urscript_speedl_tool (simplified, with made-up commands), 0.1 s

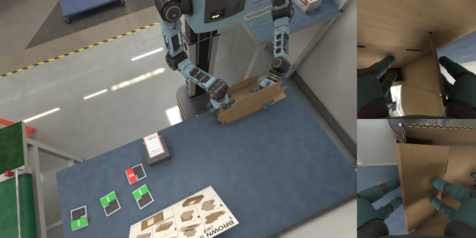R 164 948 472, 19 98 8, 90 -20 38, 49, tips 19 -33 116, 19 32 116, -19 32 115, -19 -32 116. L 374 975 506, -45 59 -67, 77 -12 -63, 77, tips 18 47 131, 19 -46 131, -19 -47 131, -19 46 131. Base. Camera 1811, -6 92 40, 100 7 0

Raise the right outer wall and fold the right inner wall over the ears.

right: speedl(in_tool([0.000, -0.034, 0.037, 0.32, 0.02, 0.01]), a=5)
right: rq_move(144)
right: set_thumb([0.000, 0.000, 0.000])
right: set_index([0.000, 0.000, 0.000])
right: set_middle([0.000, 0.000, 0.000])
right: set_ring([0.000, 0.000, 0.000])
left: speedl(in_tool([0.000, 0.000, 0.000, 0.00, 0.00, 0.00]), a=5)
left: rq_move(68)
left: set_thumb([0.000, 0.000, 0.000])
left: set_index([0.000, 0.000, 0.000])
left: set_middle([0.000, 0.000, 0.000])
left: set_ring([0.000, 0.000, 0.000])
set_base([0.000, 0.000, 0.00])
